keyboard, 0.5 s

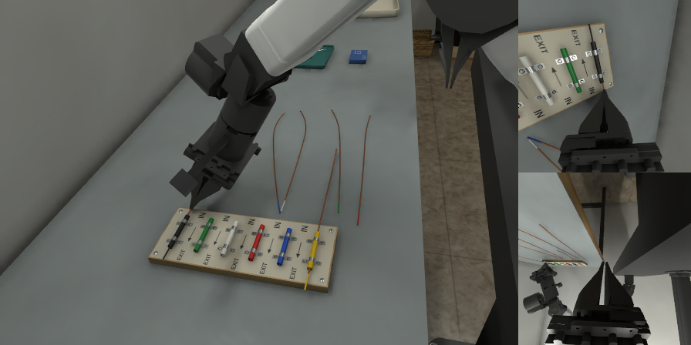R 299 334 642, -29 67 -69, 91 -3 -41, 4. L -135 389 437, -48 86 14, -81 -50 31, 0. Camera 1214, -6 61 79, 100 10 0

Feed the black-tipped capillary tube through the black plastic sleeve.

L> a1 s6
